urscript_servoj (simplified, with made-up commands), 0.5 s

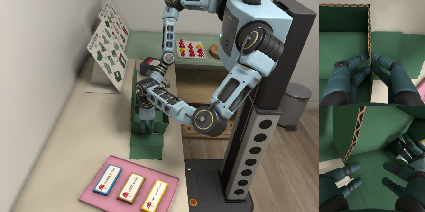R joints 88 39 -144 112 140 29 -106, 437 -71 844, 51 62 -60, -38 79 49, 41, tips 19 -29 113, 19 29 113, -19 29 113, -19 -29 113. L joints 29 26 -55 93 40 -92 -41, 410 113 794, -5 0 -100, 1 100 0, 6, tips 19 6 131, 19 -16 131, -19 -8 132, -19 10 131. Torso joints 760. Base. Camera 403 960 1558, -3 -80 -60, -100 1 5
right: servoj([1.5330, 0.6731, -2.5187, 1.9465, 2.4364, 0.5138, -1.8490])
right: rq_move(161)
right: set_thumb([0.019, -0.029, 0.113])
right: set_index([0.019, 0.029, 0.113])
right: set_middle([-0.019, 0.029, 0.113])
right: set_ring([-0.019, -0.029, 0.113])
left: servoj([0.5128, 0.4476, -0.9618, 1.6221, 0.7063, -1.6144, -0.7162])
left: rq_move(242)
left: set_thumb([0.019, 0.006, 0.131])
left: set_index([0.019, -0.016, 0.131])
left: set_middle([-0.019, -0.008, 0.132])
left: set_ring([-0.019, 0.010, 0.131])
set_torso([0.760])
set_base([0.000, 0.000, 0.0000])

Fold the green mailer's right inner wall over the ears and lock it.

right: servoj([1.5060, 0.6808, -2.4986, 1.9258, 2.3955, 0.5010, -1.8250])
right: rq_move(155)
right: set_thumb([0.019, -0.034, 0.114])
right: set_index([0.019, 0.029, 0.114])
right: set_middle([-0.019, 0.029, 0.114])
right: set_ring([-0.019, -0.029, 0.114])
left: servoj([0.5154, 0.4418, -0.9630, 1.6146, 0.7054, -1.6144, -0.7165])
left: rq_move(255)
left: set_thumb([0.019, -0.012, 0.119])
left: set_index([0.019, 0.016, 0.114])
left: set_middle([-0.019, 0.024, 0.110])
left: set_ring([-0.019, -0.021, 0.111])
